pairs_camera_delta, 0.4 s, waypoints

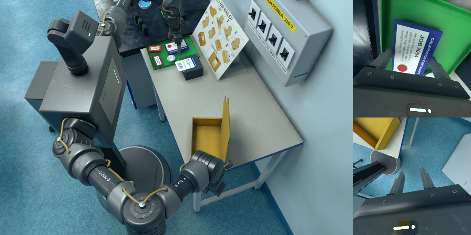R 125 266 1037, 7 40 91, 78 55 -30, 40. L 0 -455 1695, 6 52 86, 32 80 -50, 95. Base. Camera 2121, -5 -51 -86

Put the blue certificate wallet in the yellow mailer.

R: position x=+0 y=+0 z=+0 | L: position x=+4 y=-34 z=-77 rotation rx=+0.1 ry=-0.5 rz=-0.4 grip=-4
